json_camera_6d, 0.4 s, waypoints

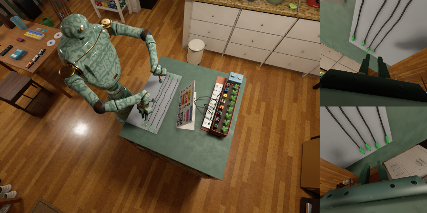R -120 89 1162, -5 77 64, 77 44 -47, 22. L 27 -280 1318, 30 2 95, -95 0 30, 23. Base. Camera 2093, -9 -42 -90
{"right": {"position": [-0.120, 0.089, 1.162], "rotation": [0.642, -0.470, 0.606, 0.766, 0.440, -0.469], "gripper": 0.022}, "left": {"position": [0.027, -0.280, 1.318], "rotation": [-0.009, 1.000, -0.014, -0.954, -0.004, 0.301], "gripper": 0.023}, "base": [0.000, 0.000, 0.000]}

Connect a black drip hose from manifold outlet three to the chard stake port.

{"right": {"position": [-0.147, 0.113, 1.228], "rotation": [0.322, -0.320, 0.891, 0.923, 0.314, -0.221], "gripper": 0.022}, "left": {"position": [0.057, -0.328, 1.413], "rotation": [-0.224, 0.893, 0.391, -0.913, -0.332, 0.235], "gripper": 0.023}, "base": [0.000, 0.000, 0.000]}
